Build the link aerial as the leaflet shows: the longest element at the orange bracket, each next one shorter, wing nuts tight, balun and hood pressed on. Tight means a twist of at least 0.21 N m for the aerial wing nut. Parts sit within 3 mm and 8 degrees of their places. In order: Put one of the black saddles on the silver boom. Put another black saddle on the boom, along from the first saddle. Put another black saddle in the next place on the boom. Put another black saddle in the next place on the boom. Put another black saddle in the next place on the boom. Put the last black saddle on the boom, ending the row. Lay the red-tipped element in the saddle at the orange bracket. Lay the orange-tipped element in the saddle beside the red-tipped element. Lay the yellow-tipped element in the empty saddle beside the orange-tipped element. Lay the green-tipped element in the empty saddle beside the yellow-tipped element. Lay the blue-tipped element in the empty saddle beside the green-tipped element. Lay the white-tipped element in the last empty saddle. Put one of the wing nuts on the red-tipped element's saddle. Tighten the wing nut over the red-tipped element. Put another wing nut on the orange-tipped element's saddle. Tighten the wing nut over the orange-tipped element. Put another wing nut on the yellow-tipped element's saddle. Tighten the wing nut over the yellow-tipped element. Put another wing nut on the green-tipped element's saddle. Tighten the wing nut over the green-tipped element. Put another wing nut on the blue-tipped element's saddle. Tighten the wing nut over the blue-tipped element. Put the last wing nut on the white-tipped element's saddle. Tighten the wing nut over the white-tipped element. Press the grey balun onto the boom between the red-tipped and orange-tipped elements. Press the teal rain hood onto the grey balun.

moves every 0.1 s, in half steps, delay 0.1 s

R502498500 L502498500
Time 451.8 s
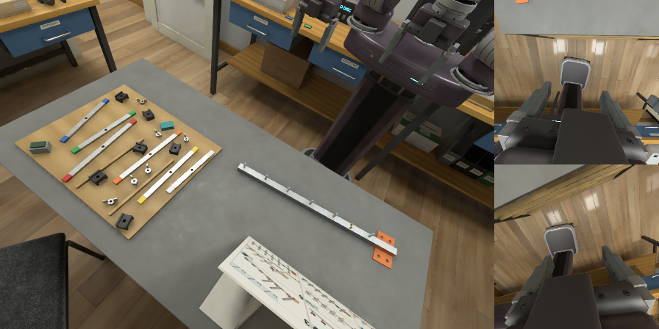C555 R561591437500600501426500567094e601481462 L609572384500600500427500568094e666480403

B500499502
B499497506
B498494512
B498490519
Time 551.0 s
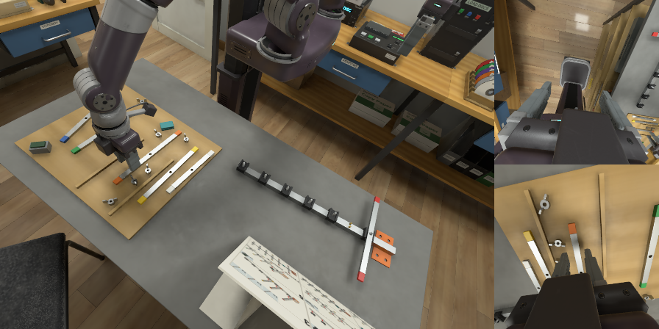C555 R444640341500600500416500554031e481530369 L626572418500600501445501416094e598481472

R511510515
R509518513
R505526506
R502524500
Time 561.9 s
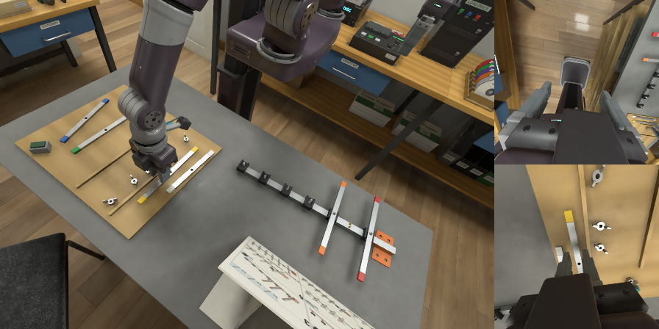C555 R465641334500600500414500551023e491526363 L626572418500600501445501416094e598481472

R500522500
R502512502
R502508502500500500477
hold
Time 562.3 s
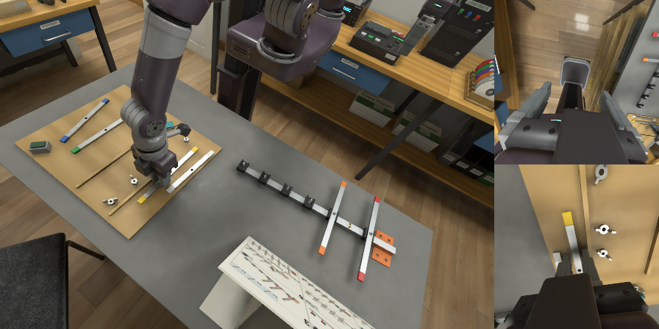C555 R465646334500600500414500551023e490529361 L626572418500600500445500416094e598481472

hold
hold
R502506502
R502490502
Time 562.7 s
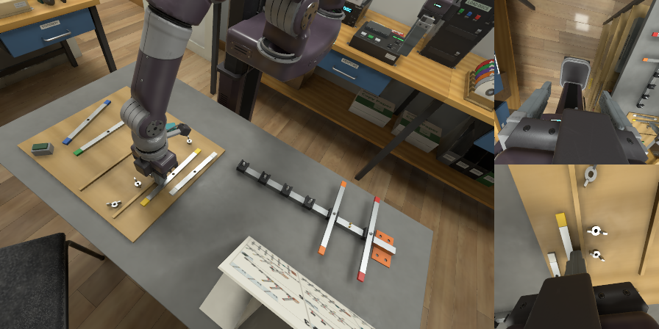C555 R465646334500600501414500551000e490530361 L626572418500600500445501416094e598481472

R506472502
R522448498
R547438496
R575454490500498500500
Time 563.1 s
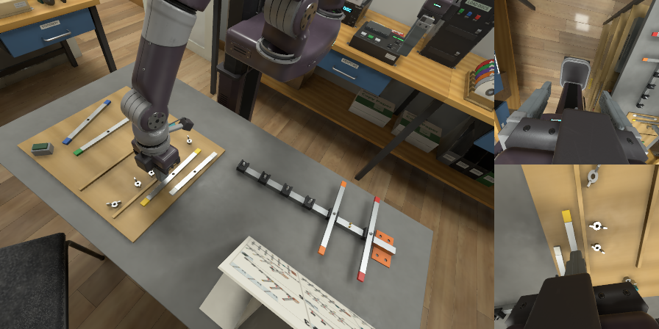C555 R468639333500600500414500551000e493524363 L626572418500600501445501416094e598481472

R597476486
R606492483500498498500
R606498485500498498500
R608498485
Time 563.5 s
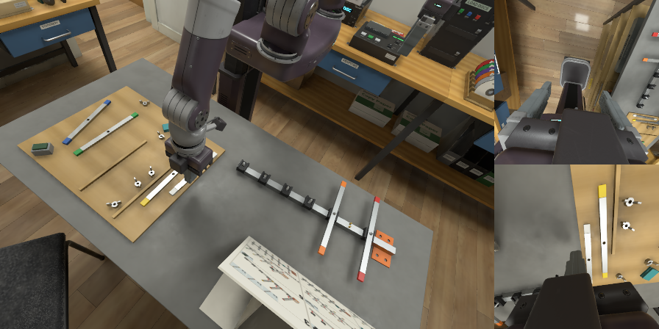C555 R488634330499600500414499550000e505516361 L626572418500600501445501416094e598481472

R607498487500498498500
R608498485
R608498485500498498500
R608500485500496498500
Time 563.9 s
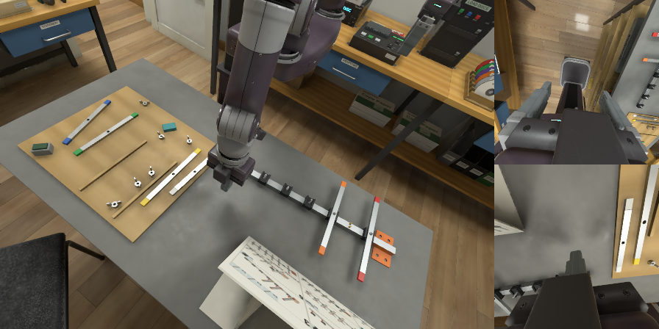C555 R508634327499600500413499549000e519514357 L626572418500600501445501416094e598481472

R608500485
R606498485
R606498485498498498500
R608498485
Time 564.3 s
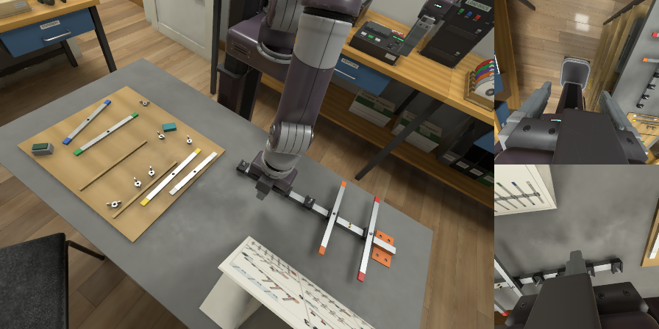C555 R534634322499600500412499548000e533514354 L626572418500600501445501416094e598481472

R606498485500498496500
R595500488500498496500
R583504491
R563508493
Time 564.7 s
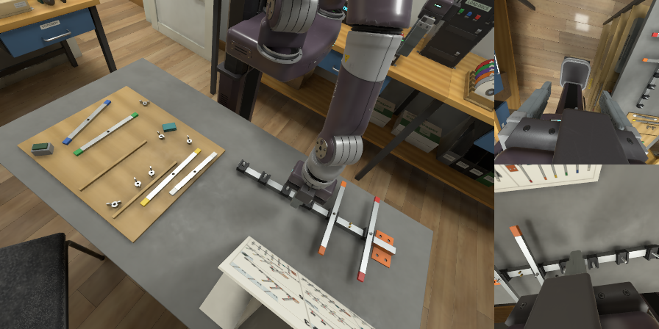C555 R555635319499600500412499547000e547516353 L626572418500600501445501416094e598481472

R543510494
R520508498
R506504500
hold
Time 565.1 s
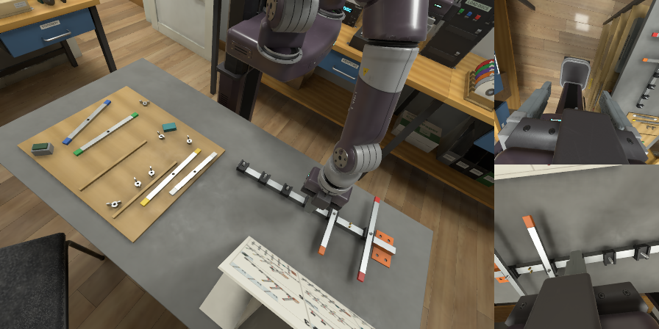C555 R563637317500600500412500547000e553519352 L626572418500600501445501416094e598481472

hold
hold
R485496509500498500530
R467494515
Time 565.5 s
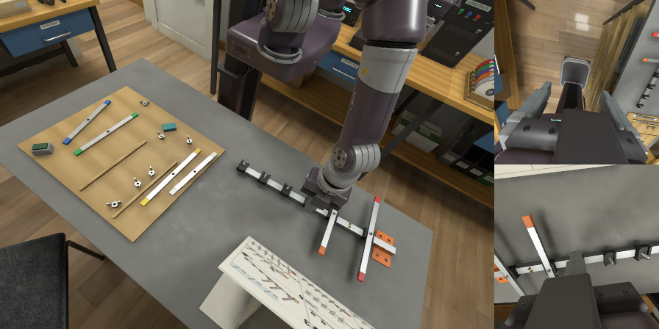C555 R562637318500600500411500546000e553519352 L626572418500600501445501416094e598481472

R444494525500502500500
R425494532
R413496537
R406498540500502502500
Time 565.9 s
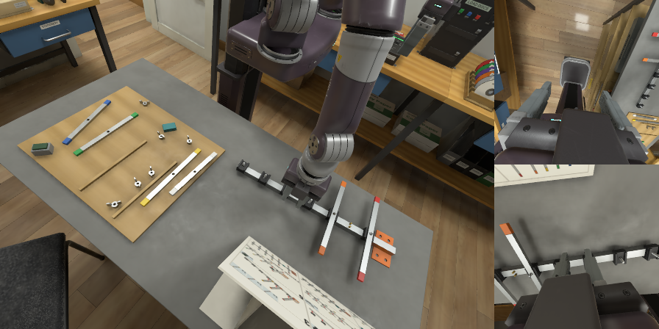C555 R549636323501600500412500547030e546516354 L626572418500600501445501416094e598481472

R406498542
R406498540500502502500
R406498540
R404498542500502502500
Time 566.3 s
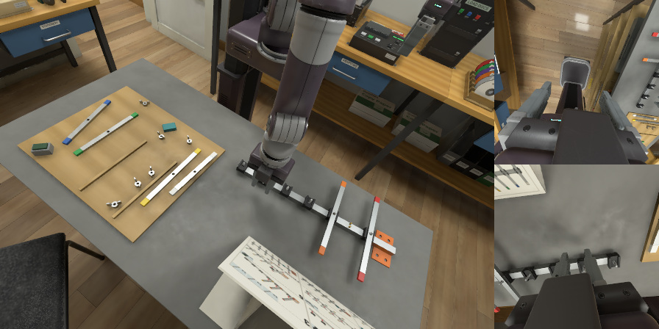C555 R529636332501600500412501548030e533513356 L626572418500600501445501416094e598481472

R404500542
R404498540500504502500
R406498542
R406498542
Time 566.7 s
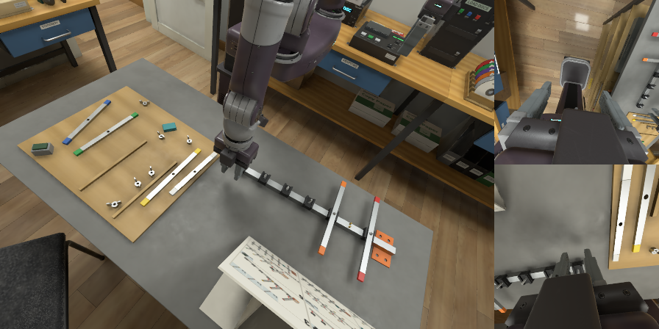C555 R509636340501600499413501550030e518512361 L626572418500600501445501416094e598481472

R406500540502502502500
R406500540
R417502537
R427504530500502504500
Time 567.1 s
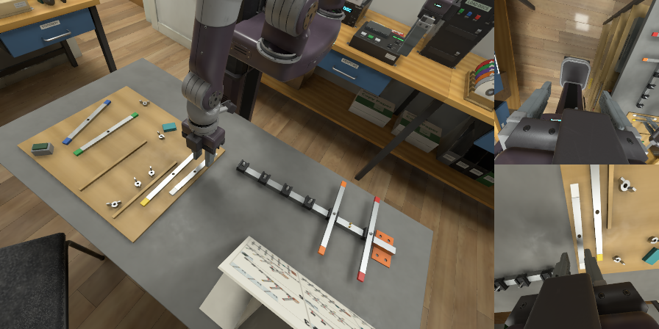C555 R489636349501600500414501550030e505513367 L626572418500600501445501416094e598481472

R448510524
R469514515
R485512507
R496506502
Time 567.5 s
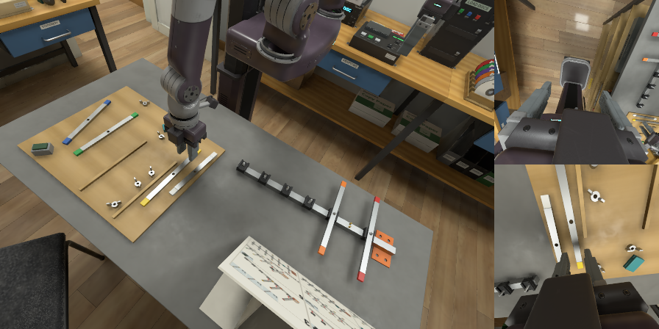C555 R480639353501600499414501551030e497516371 L626572418500600500445501416094e598481472

hold
hold
hold
hold
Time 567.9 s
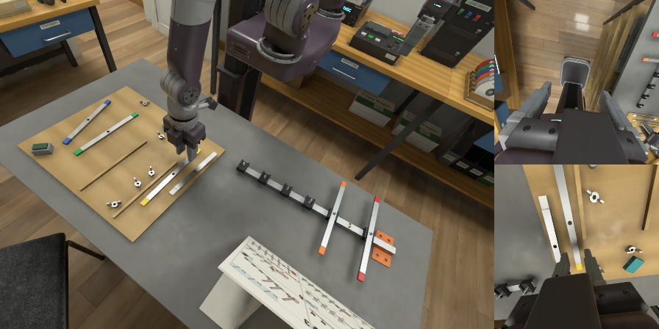C555 R479640353500600500414500551030e496516370 L626572418500600501445501416094e598481472

hold
R502500500
hold
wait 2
R502516500
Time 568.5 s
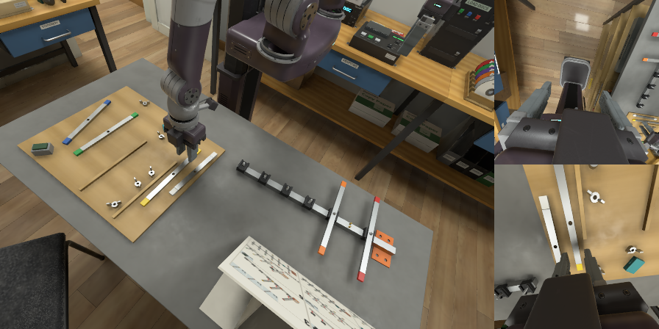C555 R479640353500600500414500551030e496517370 L626572418500600501445501416094e598481472

R502532500500502500500
R502532500
R500520500500500500500
R502512502
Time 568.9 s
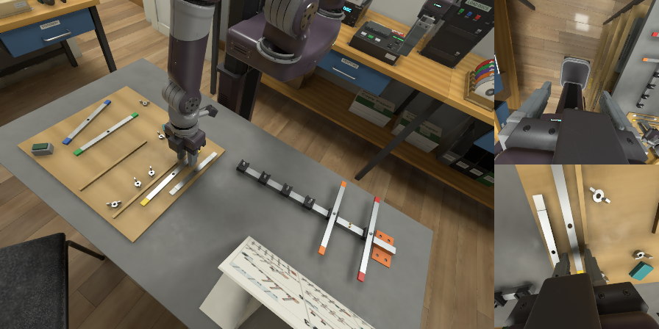C555 R480646352500600500414500552030e495521368 L626572418500600501445501416094e598481472

hold
R502500502
hold
R500498502500500500470
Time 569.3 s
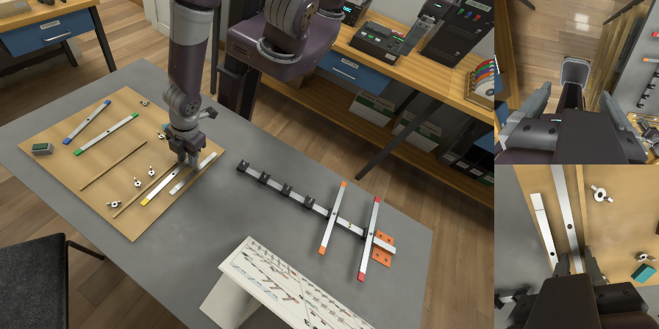C555 R480647352500600500414500551030e494523368 L626572418500600500445501416094e598481472

hold
hold
hold
R502490500
R502474500
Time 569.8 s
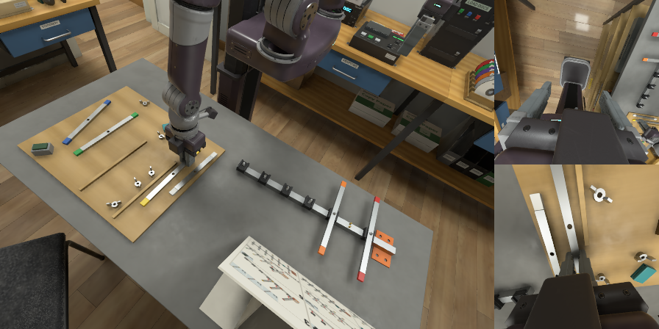C555 R480647352500600500414500551013e494523368 L626572418500600501445501416094e598481472

R512454501
R530440498
R555446494
R581466489500498500500
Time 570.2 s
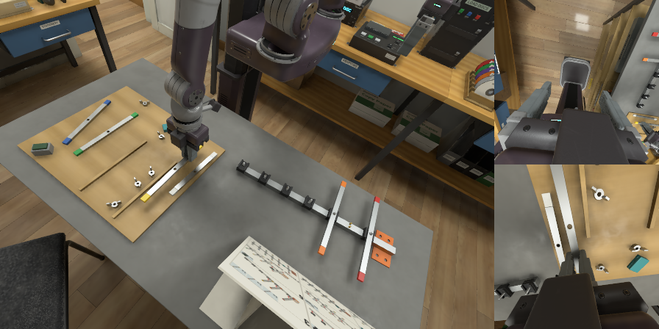C555 R482638352500600500414500552013e499515370 L626572418500600501445501416094e598481472

R599486486
R606496485500498498500
R605498487
R603498487500498496500
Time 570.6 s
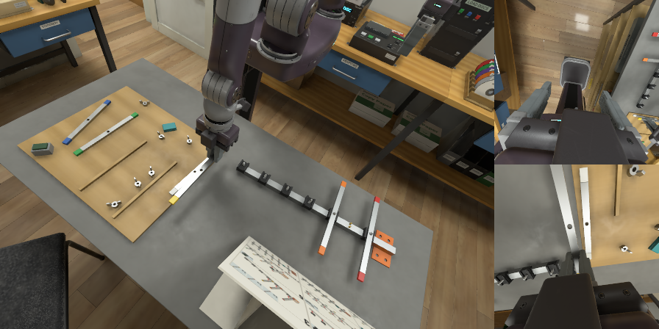C555 R502634349499600500414499551013e512510367 L626572418500600501445501416094e598481472

R605498487498496498500
R607500489
R605500489500498498500
R605498487500498496500
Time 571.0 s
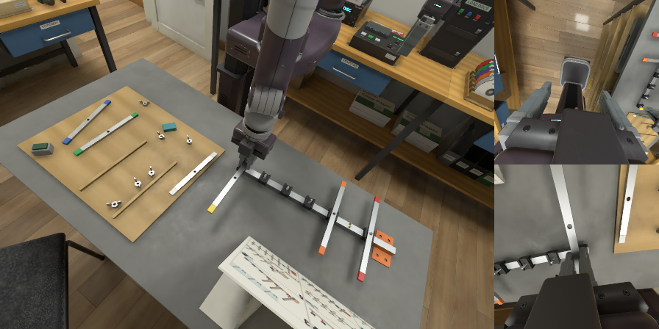C555 R524634346499600500413499549013e528509363 L626572418500600501445501416094e598481472

R605498487
R607500489500498496500
R605498489
R605498487498498498500
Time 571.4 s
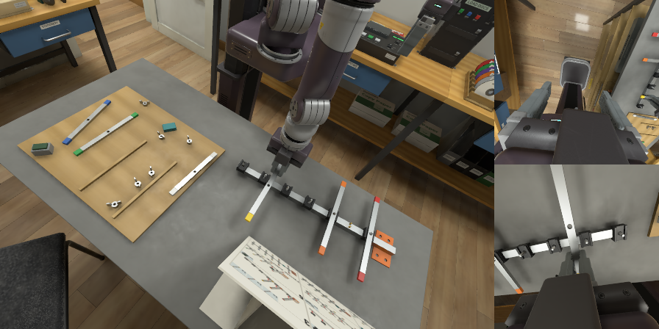C555 R543634343499600500412499548013e544509362 L626572418500600501445501416094e598481472

R599500490498498498500
R589502491
R571504494500498496500
R548508496
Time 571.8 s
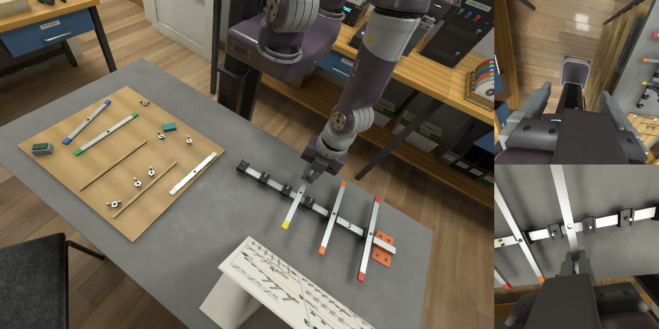C555 R567635339499600500412499547013e558512362 L626572418500600501445501416094e598481472

R528510496
R512508499
hold
hold
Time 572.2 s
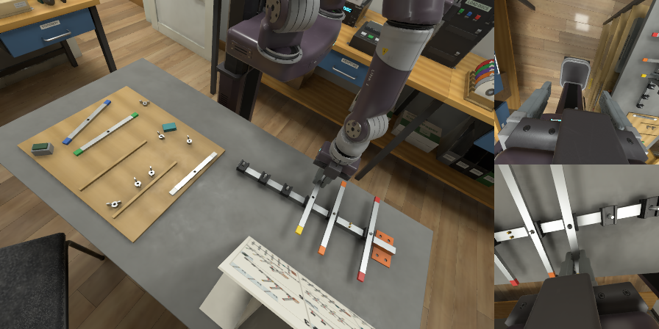C555 R574637338500600500411500546013e562514362 L626572418500600501445501416094e598481472

hold
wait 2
R500498504
hold
hold
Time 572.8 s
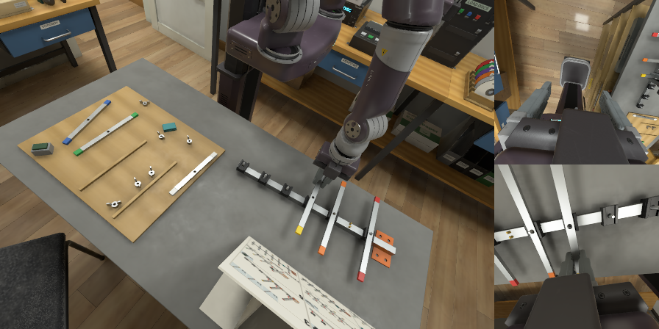C555 R574637338500600500411500546013e562514362 L626572418500600501445501416094e598481472

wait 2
R500502504
R500506504
R500506502
R500506502
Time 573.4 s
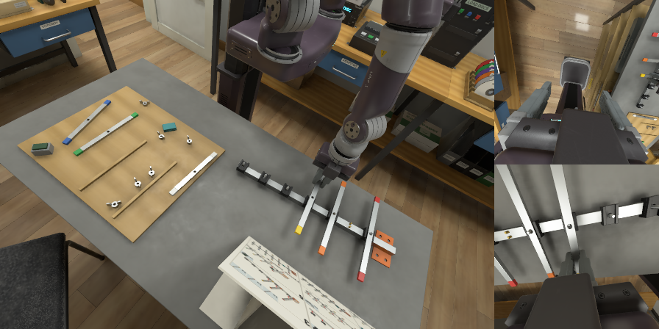C555 R574638338500600500411500546013e562515361 L626572418500600501445501416094e598481472

R500508502
R500508504
R500508502
R498508502
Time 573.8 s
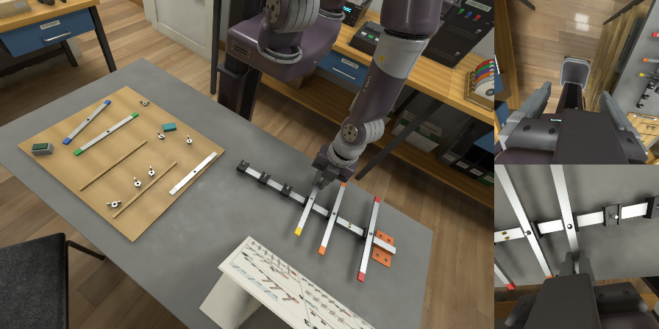C555 R574640338500600500411500546013e563517360 L626572418500600501445501416094e598481472

R498508502
R500508504
R500506504
R498502502
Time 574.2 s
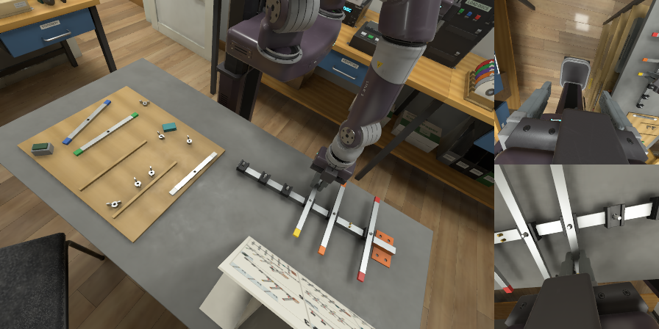C555 R574642338500600500411500546013e563519359 L626572418500600501445501416094e598481472

R500496502
hold
R498498502
hold
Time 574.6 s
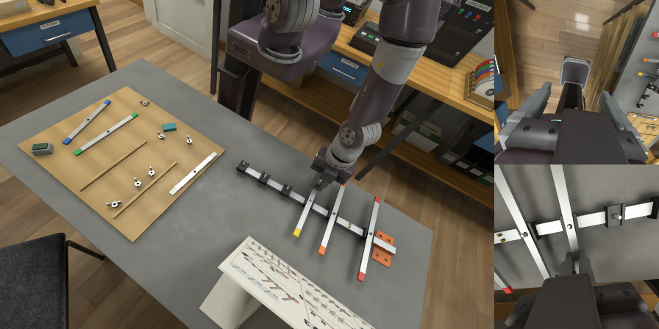C555 R574642338500600500411500546013e563519359 L626572418500600501445501416094e598481472

hold
hold
R500498504500500500515
hold
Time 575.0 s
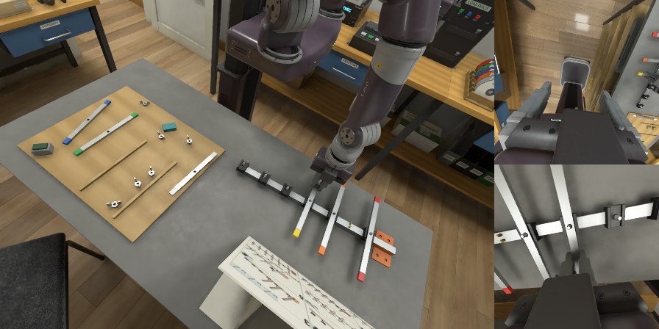C555 R574642338500600500411500546014e563519359 L626572418500600501445501416094e598481472

hold
hold
R500490502
R498474502
R482466502500500500503
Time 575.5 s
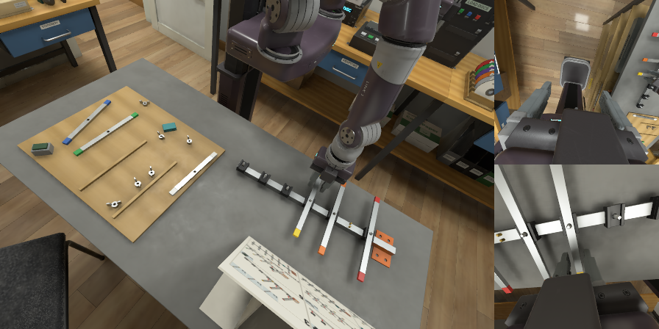C555 R574642338500600500411500546028e563518360 L626572418500600501445501416094e598481472

R448470502
R418480501
R402490500500502502500
R396498501
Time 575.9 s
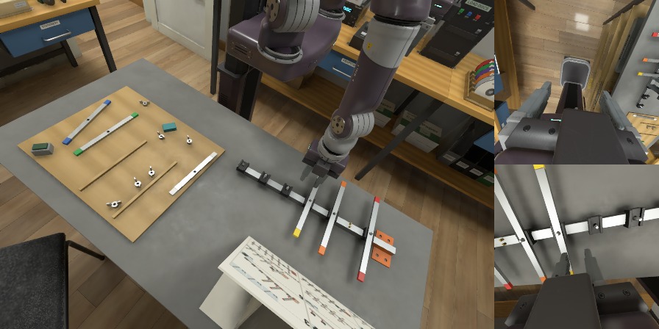C555 R564636338501600500411501546031e555512361 L626572418500600501445501416094e598481472

R396500501500502502500
R394498501
R394498501500502502500
R395498503
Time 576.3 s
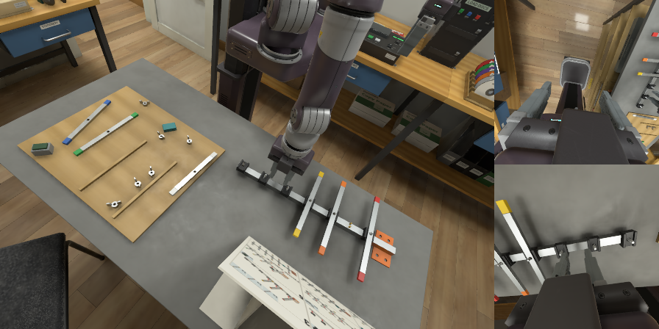C555 R541636338501600500412501547031e540511359 L626572418500600501445501416094e598481472

R393500503500502504500
R394500501500502504500
R396498501500502502500
R396498501500502502500
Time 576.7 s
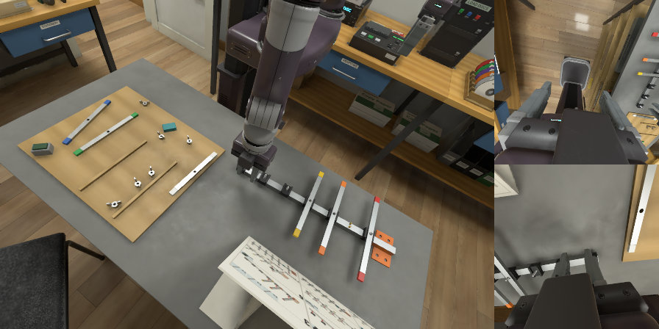C555 R519636338501600500413501549031e524512360 L626572418500600501445501416094e598481472

R396498501
R393498503500502504500
R394498501
R396498501500502502500
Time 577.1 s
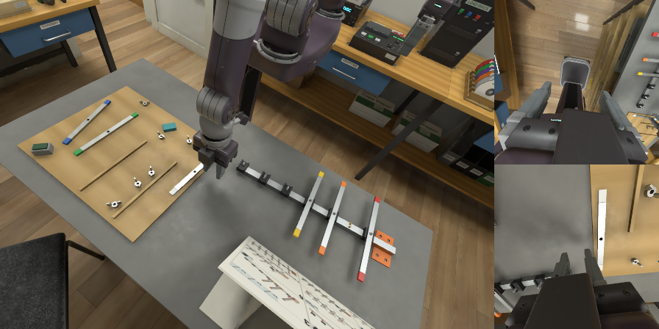C555 R496636338501600500413501550031e509514363 L626572418500600501445501416094e598481472

R398498502500502502500
R396498501
R400498502500502502500
R407498502
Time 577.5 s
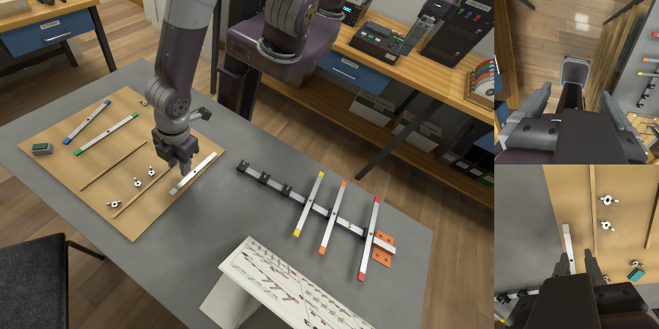C555 R474636338501600500414501551031e497518365 L626572418500600500445501416094e598481472

R422498502
R440498501
R458498501
R476498500
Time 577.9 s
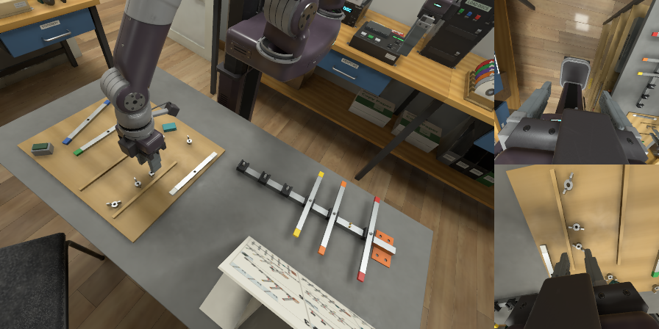C555 R457636339501600500414501552031e488522368 L626572418500600500445501416094e598481472

hold
hold
R500498500
hold
B497500500
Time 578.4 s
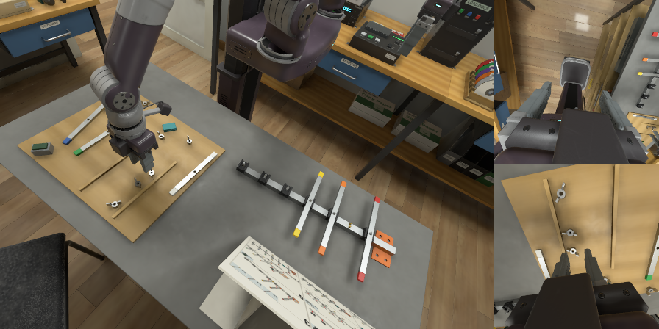C555 R454636339500600500414501552031e486524368 L626572418500600501445501416094e598481472

B488500500
B474500500
B460499500
B450499500
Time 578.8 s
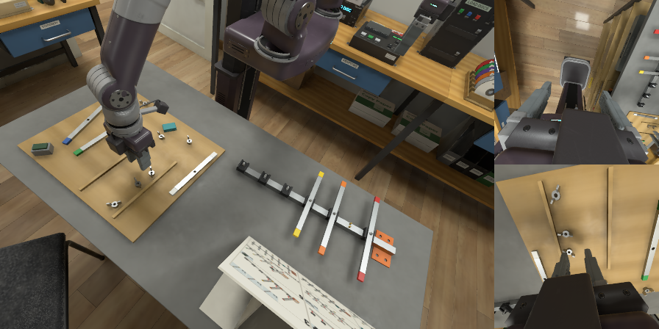C555 R450636341500600500414500552031e482524371 L623573420500600501445501416094e593481475

B444499500
B442499500
B444499500
B451499500
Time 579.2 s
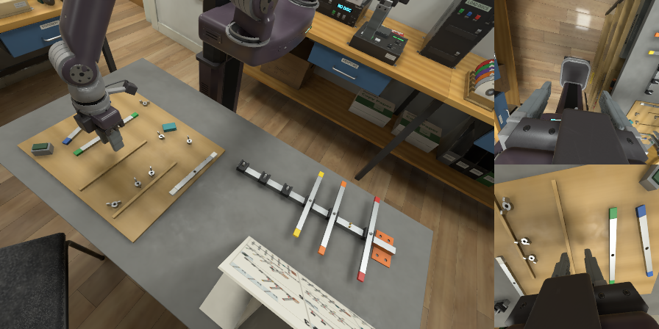C555 R428636354500600500414501552031e462524383 L601572434501600500445501416094e573481487

B462500499
B474500499
B488500500
hold
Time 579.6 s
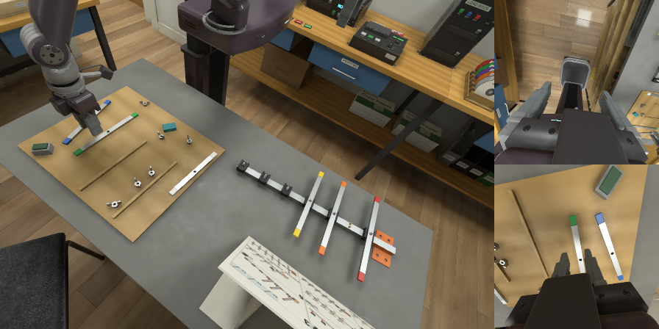C555 R413636364501600499414501552031e447524392 L586572443501600500445501416094e559481496

hold
hold
hold
hold
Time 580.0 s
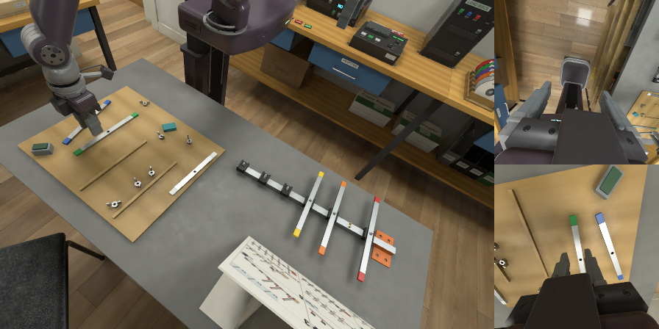C555 R414636363500600500414500552031e447524393 L587573442500600501445501416094e558481496

hold
hold
hold
R502506500
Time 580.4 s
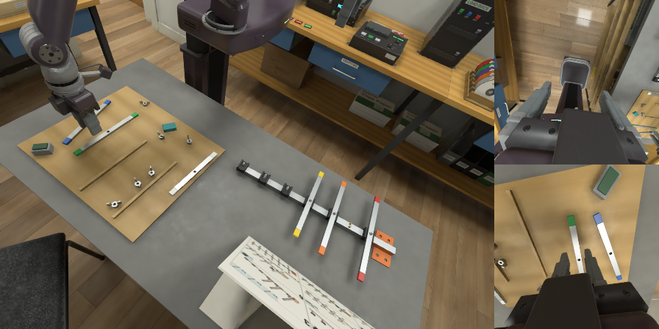C555 R413636364500600500414500552031e446524393 L586572443500600500445501416094e558481497

R502512500
R502516502
R502514502
R502508502
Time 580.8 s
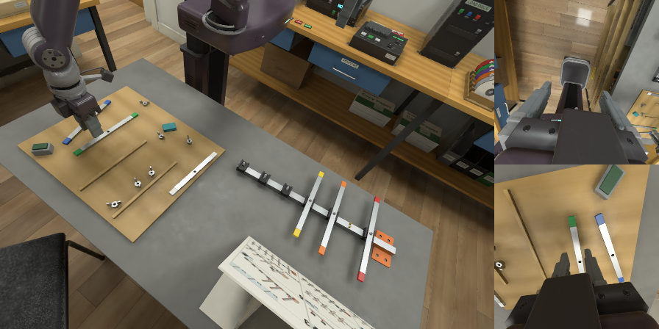C555 R414638363500600500414500552031e446526392 L586572443500600501445501416094e558481497

R502504500
hold
R500498502
hold
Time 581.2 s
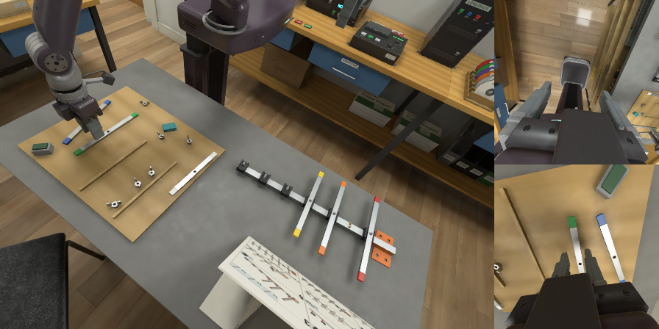C555 R414640363500600500414500552031e446527392 L586572443500600501445501416094e558481497

hold
R502504504
R501510508
R500520506
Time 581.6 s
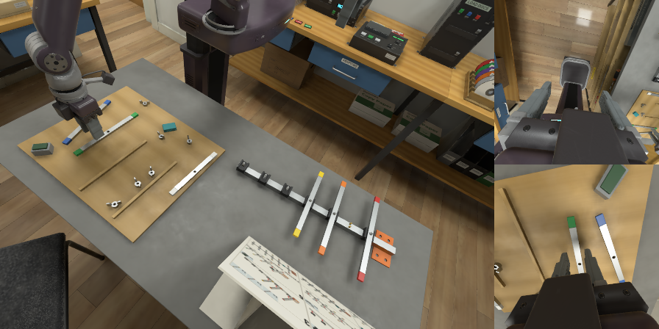C555 R413640363500600500414500552031e445527392 L586572443500600501445501416094e558481497

R502526502
R502524502
R502518502
R500510502
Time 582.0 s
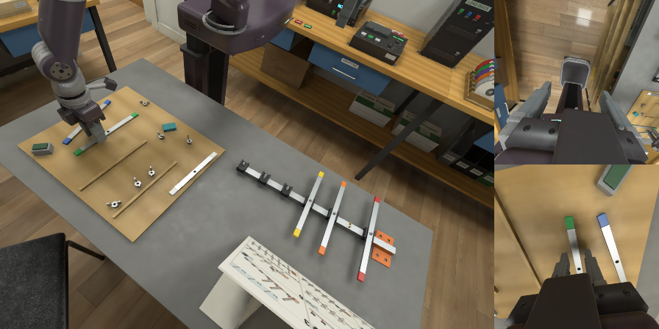C555 R413646364501600500414501552031e444531391 L586572443500600501445501416094e558481497

R502504500
hold
hold
R500498502500502500469
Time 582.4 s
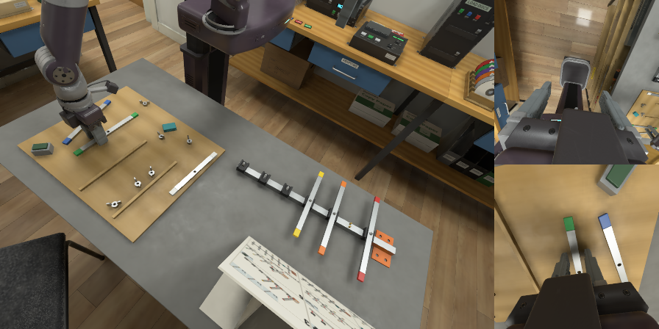C555 R414647364500600500414501552031e444532391 L586572443500600501445501416094e558481497

hold
hold
hold
R502494502
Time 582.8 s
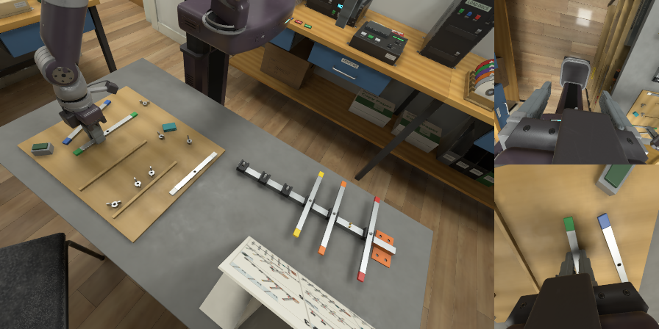C555 R413647364500600500415501552013e444532391 L586572443500600501445501416094e558481497

R502478502
R506460500
R524444496
R549438488500498500500
